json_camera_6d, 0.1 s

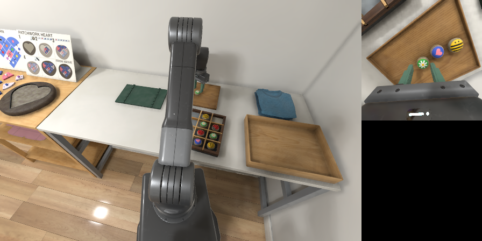R 112 -203 995, 0 64 77, -72 -53 44, 45. Base. Camera 1513, 0 -64 -77
{"arm": {"position": [0.112, -0.203, 0.995], "rotation": [-0.690, 0.559, -0.459, -0.724, -0.530, 0.442], "gripper": 0.045}, "base": [0.000, 0.000, 0.000]}

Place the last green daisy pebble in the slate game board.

{"arm": {"position": [0.111, -0.200, 0.999], "rotation": [-0.690, 0.560, -0.459, -0.724, -0.530, 0.441], "gripper": 0.045}, "base": [0.000, 0.000, 0.000]}
